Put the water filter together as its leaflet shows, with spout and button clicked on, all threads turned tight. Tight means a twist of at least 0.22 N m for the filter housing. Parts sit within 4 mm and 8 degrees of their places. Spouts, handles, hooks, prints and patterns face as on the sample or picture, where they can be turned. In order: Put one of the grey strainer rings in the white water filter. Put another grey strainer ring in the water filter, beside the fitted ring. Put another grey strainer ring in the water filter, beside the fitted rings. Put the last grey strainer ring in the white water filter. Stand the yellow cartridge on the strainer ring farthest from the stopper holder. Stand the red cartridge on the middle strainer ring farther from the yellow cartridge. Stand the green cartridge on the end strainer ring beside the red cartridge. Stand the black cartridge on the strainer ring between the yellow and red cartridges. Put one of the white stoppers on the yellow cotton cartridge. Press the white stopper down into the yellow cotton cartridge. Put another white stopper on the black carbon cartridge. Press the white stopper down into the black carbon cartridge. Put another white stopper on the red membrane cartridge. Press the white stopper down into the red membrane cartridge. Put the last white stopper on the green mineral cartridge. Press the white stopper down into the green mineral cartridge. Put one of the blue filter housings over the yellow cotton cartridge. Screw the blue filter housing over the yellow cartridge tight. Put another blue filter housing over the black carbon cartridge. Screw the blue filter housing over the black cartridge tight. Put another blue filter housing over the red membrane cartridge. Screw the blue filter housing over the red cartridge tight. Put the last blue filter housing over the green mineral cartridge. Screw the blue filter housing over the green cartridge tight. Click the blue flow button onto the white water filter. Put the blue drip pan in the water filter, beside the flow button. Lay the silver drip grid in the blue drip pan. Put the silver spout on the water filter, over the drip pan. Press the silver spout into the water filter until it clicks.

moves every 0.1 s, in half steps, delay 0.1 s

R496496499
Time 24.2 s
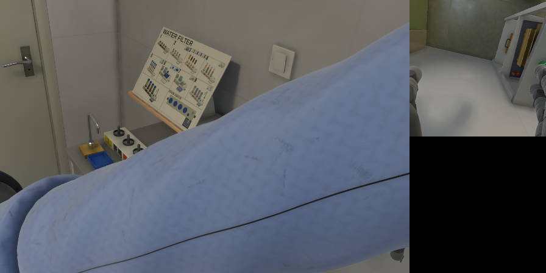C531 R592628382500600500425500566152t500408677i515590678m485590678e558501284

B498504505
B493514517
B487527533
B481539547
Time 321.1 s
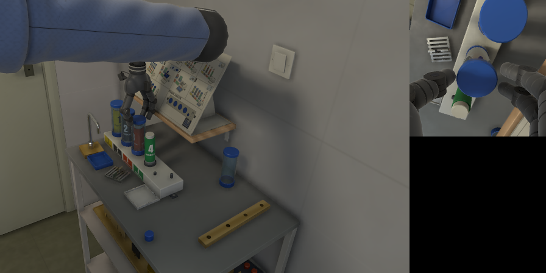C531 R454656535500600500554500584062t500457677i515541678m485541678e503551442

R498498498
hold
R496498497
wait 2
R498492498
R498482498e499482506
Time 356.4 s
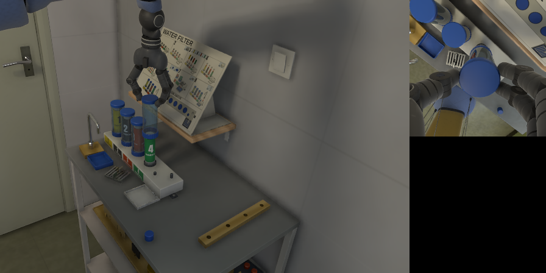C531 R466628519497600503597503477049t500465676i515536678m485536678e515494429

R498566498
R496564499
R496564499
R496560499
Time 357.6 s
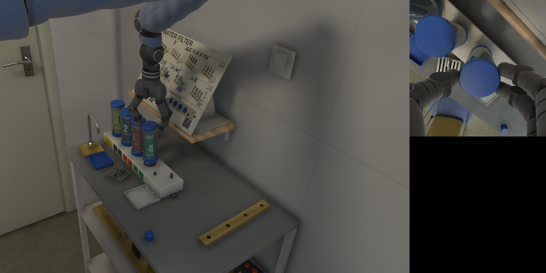C531 R466653519497600503597503477049t500465676i515536678m485536678e513510434

R498514498500502502500
R498508498502516502500
R496500497500530500500
R498502500497538495500
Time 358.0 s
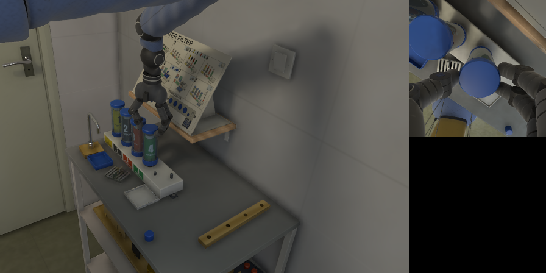C531 R466656518496600504595504469049t500465676i515536678m485536678e514512434

R498502500493544493500
R498500500495566495500e490522513
R498500500498590498500
R500500498498602498500i500482495
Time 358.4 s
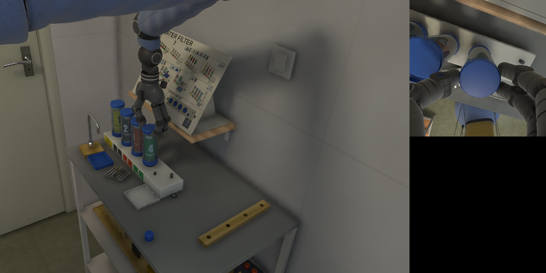C531 R466656519500600501576501434048t500465676i515537678m485536678e513515435

R501500496498606500500
R499500496498606500500e507540495
R497500495498606500500
R497500495498606498500
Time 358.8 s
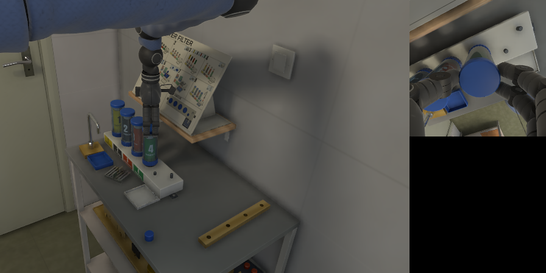C531 R467656519499600501510502400049t500465676i515536678m485536678e516523433

R495500495498606500500e500534502
R495498495498604500500
R494498497498602502500
R494498497498600502500
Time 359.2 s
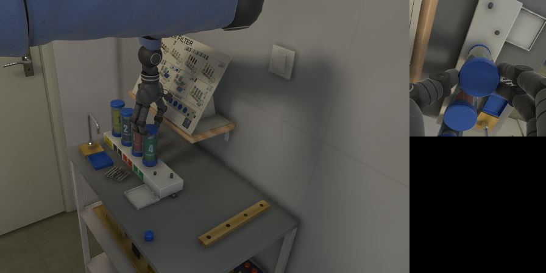C531 R467656519501600502439502421049t500464676i515536678m485535678e518529431

R494498497498600502500
R492498497498602502500e498530500
R492498497500602502500e498532500
R492498499499600504500e501530496
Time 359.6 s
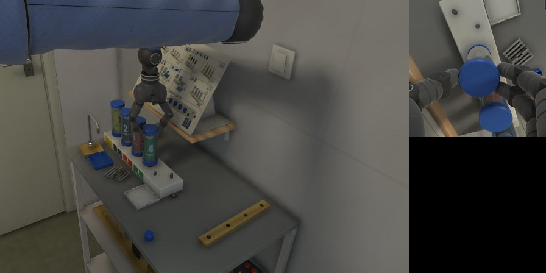C531 R467656518502600501402502482049t500464676i515536678m485535678e518536430

R492498499499600504500
R492498499499600504500
R492498499502602502500
R492498501502600502500
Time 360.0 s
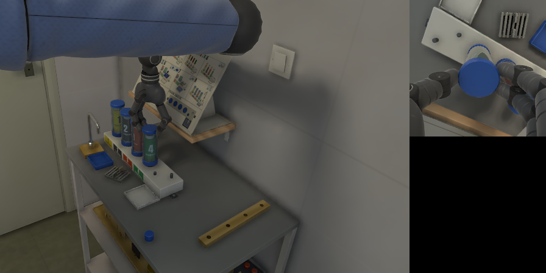C531 R467656518501600500415501552049t500464676i515536678m485535678e518541429

R492496501501600504500e501524494
R492496501501602504500
R492496503504602503500
R493496503504600503500
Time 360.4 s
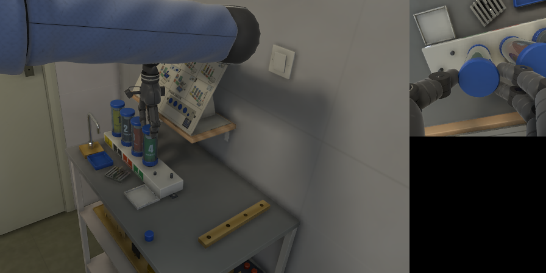C531 R467656518501600499471501596049t500464676i515535678m485535678e518546428

R493496503504600503500
R493496503504600501500e501522492
R493496503504594501500t500515497i500488497m500489497
R495496503504562501500t500505499i500496499m500496499e503504496
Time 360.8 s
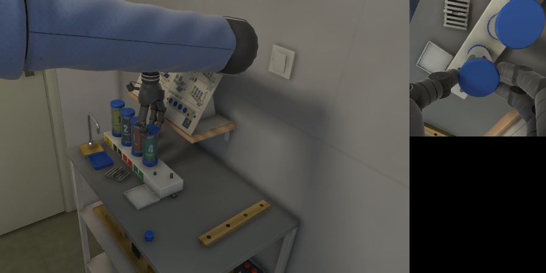C531 R467656518500600499541501591049t500464676i515535678m485535678e518551427

R497494504504526499500t500499500i500501500m500501500
Rt500498500i500502500m500502500e502490500
Rt500498500i500504500m500504500
R498496502502500500500t500497500i500505500m500505500
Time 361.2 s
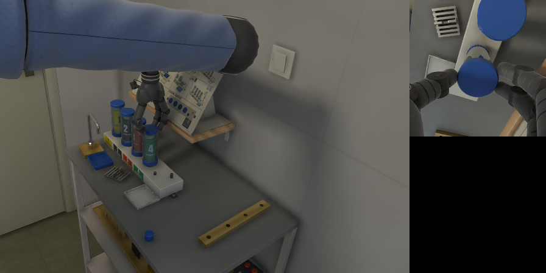C531 R467656518500600500558500581054t500460676i515537678m485536678e518551427

Rt500497500
R498494500t500497500m500503500
R496486497e499486506
R496480497500494500500t500499500e501472506
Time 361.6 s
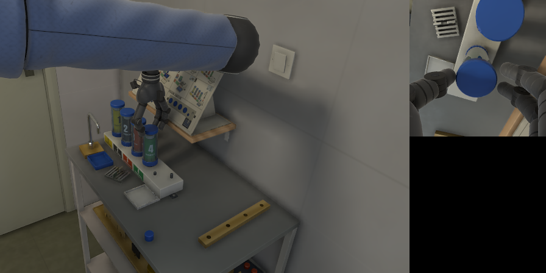C531 R467656519500600500558500581061t500457676i515541678m485541678e519550427

R496484497500462500500e501460508
R496492497500426498500e499464510
R496496499500408498500e497474510
R498498500500402500500
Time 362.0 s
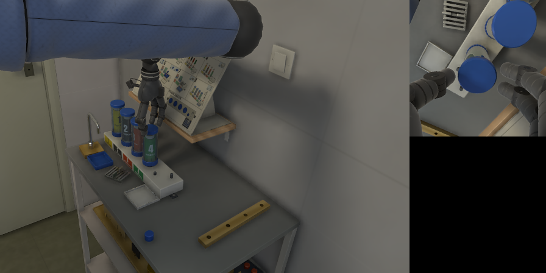C531 R467654518501600501526499597062t500457676i515541678m485541678e519542428

R498498498498400500500
R498496498500402500500e497478508
R496496499500402500500
R496496497500402500500
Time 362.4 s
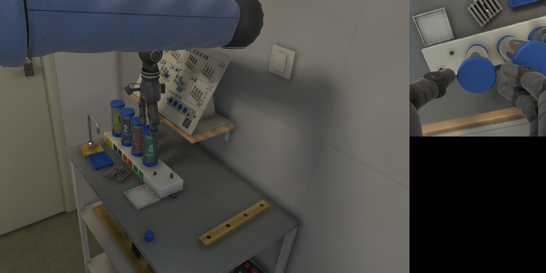C531 R467654518500600501456500590062t500457676i515541678m485541678e519538429

R496496497500400500500e497478506
R498496500500400498500
R498498500500398498500
R498496500500398500500e492470511
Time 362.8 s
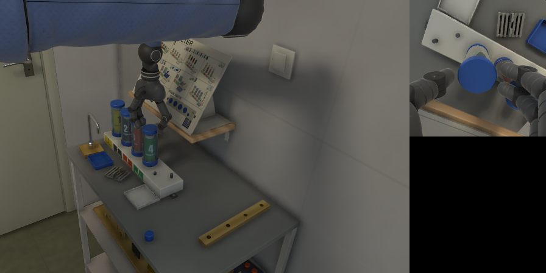C531 R467654518500600501407500538062t500457676i515541678m485541678e518532430

R498498498500396500500
R496494499500396500500
R496500497500396498500
R498496500500398498500e488470512
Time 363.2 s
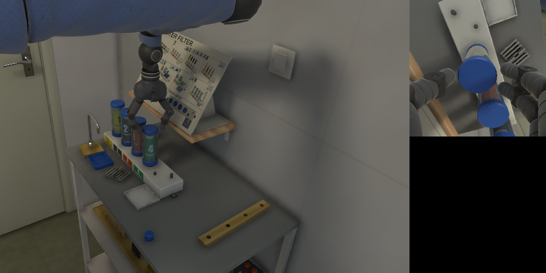C531 R467654518500600500407500464062t500457676i515541678m485541678e517526432

R498496498500404500500
R496496497500410500500e493484507
R496496497500408500500
R496498497500404500500
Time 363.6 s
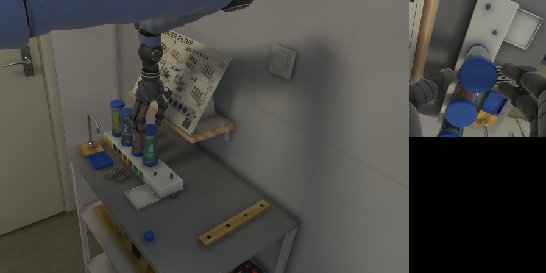C531 R467654518500600500452500412062t500457676i515541678m485541678e515520433

R496498497500400498500
R498494500500396498500
R496496499500396500500
R498498498500396500500
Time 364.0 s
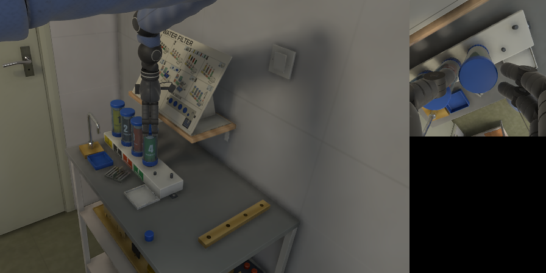C531 R467654518501600500524500403062t500457676i515541678m485541678e513514435

R498498498500396500500e482466512
R498496498500396500500
R496494499500398500500
R498500500500426500500
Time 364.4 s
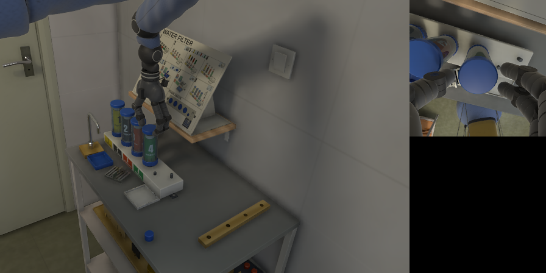C531 R467654518500600500584500446062t500457676i515541678m485541678e510507438

R496510497500466500500t500501500i500499500m500499500e497512506
R498510498t500505500i500495500m500495500e506530501
R498506500e511532496
R498504500t500505500i500495500m500495500e508532497
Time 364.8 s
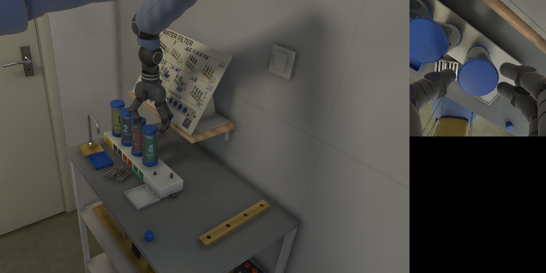C531 R467656518500600500595500468057t500459676i515539678m485539678e509506438

Rt500505500i500495500m500495500e509526495
R498496498500502498500t500499500i500495500m500495500
Rt500499500i500499500m500501500
R496496499500502500500t500506499i500497499m500497499
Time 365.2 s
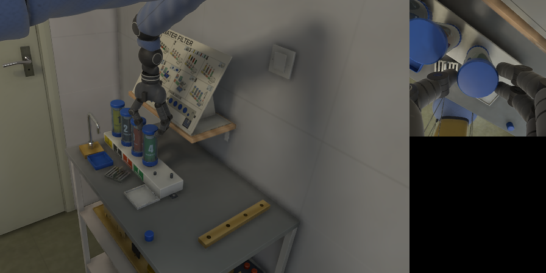C531 R467656518500600500594500467052t500460677i515535678m485535678e510510437

Rt500516497i500492498m500492498
Rt500522494i500486496m500485496
Ri500485496m500485496
Rt500520494i500484496m500483496
R498496498
hold
R501496496
hold
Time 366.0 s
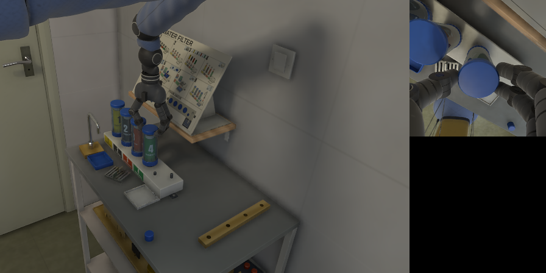C531 R467656518500600500594500466048t500464676i515534678m485534678e510510437

hold
R498496498500542498500
R498496498500584500500
R500496498500602500500
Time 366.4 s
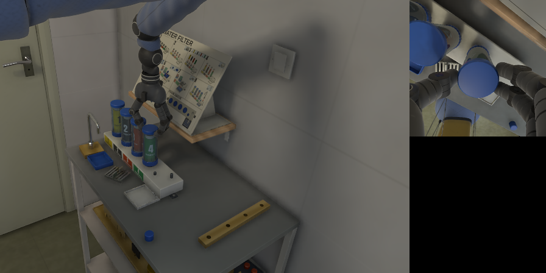C531 R467656518500600500590500456048t500463676i515534678m485534678e511511437

R500496498500604500500
R498496498500604500500
R498496498500604500500
R498494498500604500500
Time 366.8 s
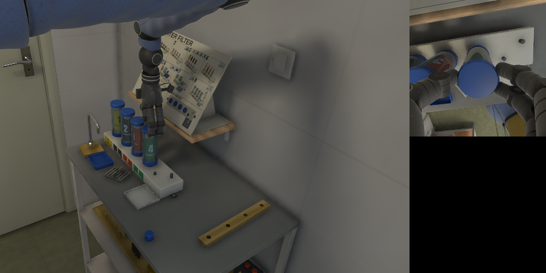C531 R467657518500600500536500407048t500463676i515533678m485534678e515520434

R498496498500604500500e507532495
R498496498500604500500
R498494498500604500500
R498494500500604500500
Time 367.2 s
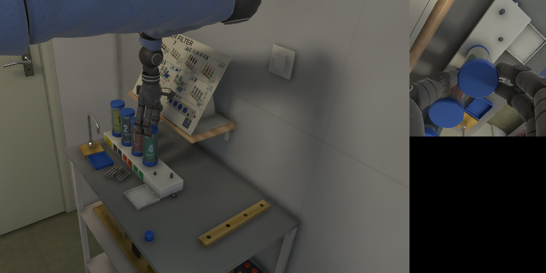C531 R467657518500600500462500407048t500463676i515533678m485534678e517527432

R498494500500602500500e503530494
R498494500500602500500
R496494499500604500500
R496494499500604500500
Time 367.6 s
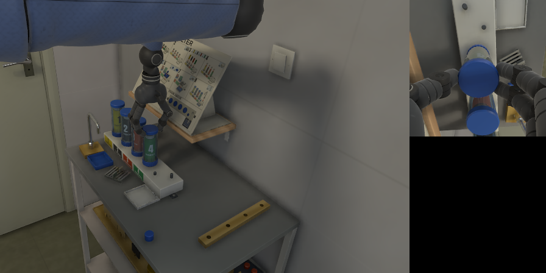C531 R467657518500600500409500458048t500464676i515534678m485534678e518534430

R498494500500602500500e498528500
R498494500500602500500
R498494500500602500500
R498492500500602500500e498526498
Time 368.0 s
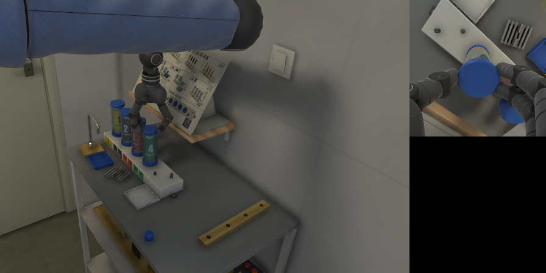C531 R467657518500600500405500531048t500464676i515534678m485534678e519540428

R498494500500600500500e498522498
R498492502500598500500
R498492502500598500500
R498492502500598498500e499520496
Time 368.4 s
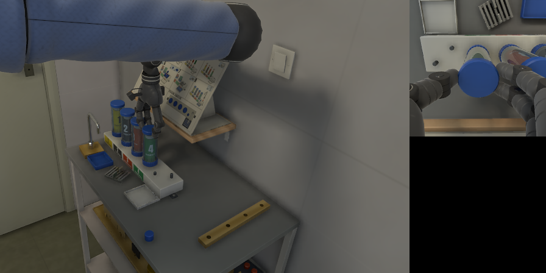C531 R467657518500600500450500587048t500464676i515534678m485534678e519545427

R498492502502600498500e498518498
R498492502502598500500e498518498
R500492502500598500500
R500492500500588500500t500513497i500490498m500490498
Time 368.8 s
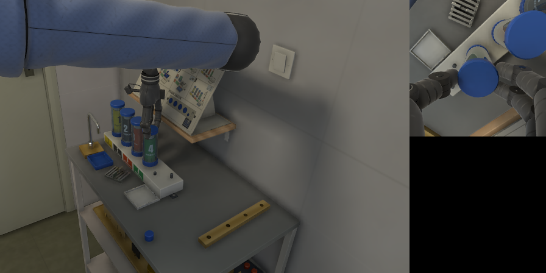C531 R467657518500600500520500598048t500463676i515534678m485534678e519549426

R498490500500552500500t500503500i500498500m500498500e500500500
R498488498502518500500t500499500i500501500m500501500e504482501
R498484498t500498500i500503500m500502500e501476506
R496482497500488498500t500498500i500504500m500504500e501460508
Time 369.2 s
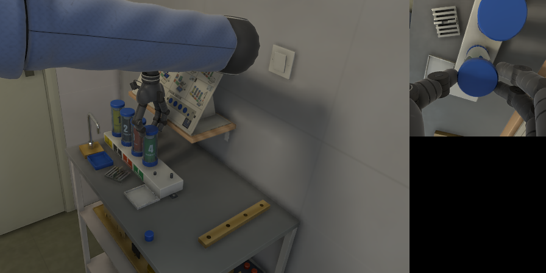C531 R467657518500600500558500582051t500461677i515534678m485534678e519550426

R496488499500454500500t500496500i500506500m500506500e498444516
R496494501500422500500e496450516
R496496499500406500500t500498500m500504500
R496498497500402500500
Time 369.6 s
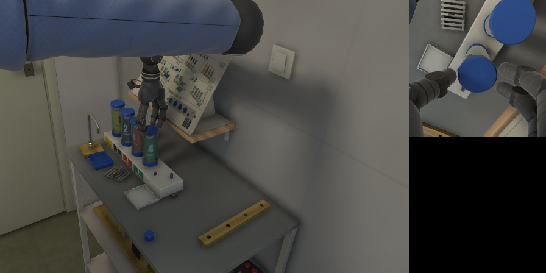C531 R467654518500600501531499595060t500457677i515540678m485539678e519540428

R498496498500400498500e497480506
R498496498500400498500
R496496499500400500500e495472509
R496498497498400500500
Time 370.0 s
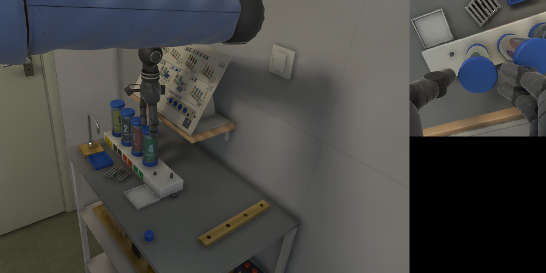C531 R467654518501600501460499592061t500457677i515541678m485541678e519535429

R498496500500398498500
R498496498500396498500e492472511
R498496498500396500500
R498496500500396500500
